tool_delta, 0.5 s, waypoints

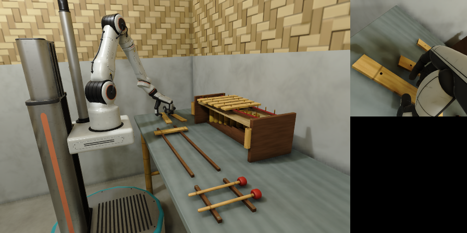R -90 418 1402, 0 100 0, 96 0 26, 23, tips 23 35 154, 24 98 157, 9 62 105, -14 57 94, -30 55 85. Base. Camera 434, -1 29 96, 100 4 0

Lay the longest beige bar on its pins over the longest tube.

R500497516500500500501t500499500i500500500m499500500l501500499 B500500500
